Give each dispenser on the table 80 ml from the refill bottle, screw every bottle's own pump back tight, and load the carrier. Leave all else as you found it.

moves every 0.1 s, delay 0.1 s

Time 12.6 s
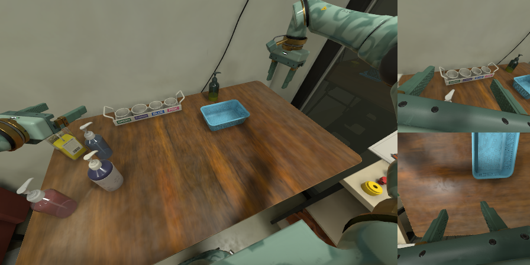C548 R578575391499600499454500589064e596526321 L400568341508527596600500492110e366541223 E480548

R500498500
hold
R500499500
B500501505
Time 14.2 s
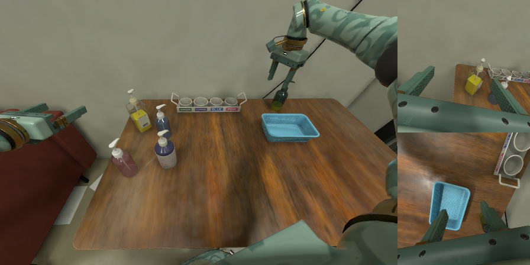C548 R579575391500600500455500589064e591526324 L400568341508527596600500492110e365541219 E480548

B505514584
B505514585
B505514583
B505513579
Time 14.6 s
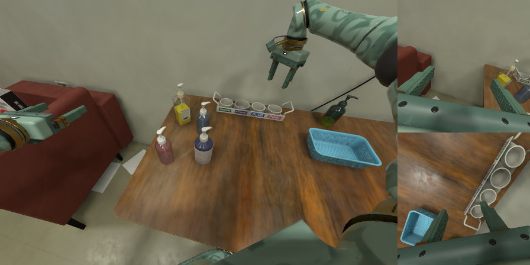C548 R579575391500600500455500589064e591526324 L400568341508527596600500492110e365541219 E480548

B505513575
B505512571
B504511564
B503509557
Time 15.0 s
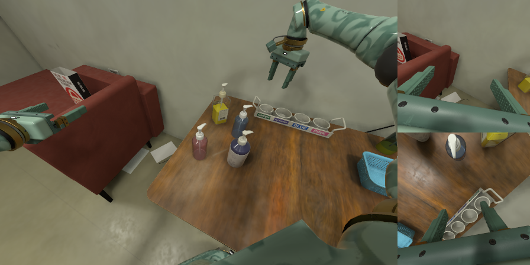C548 R579575391500600500455500589064e596526321 L401568341508527596600500492110e366541223 E480548

B503508550
B503507541
B503505532
B502504522
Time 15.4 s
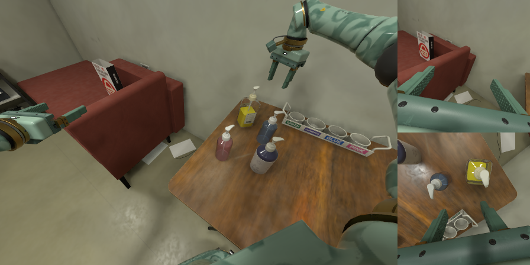C548 R579575391500600500455500589064e594526322 L401568341508527596600500492110e366541222 E480548

B501502513
hold
hold
hold
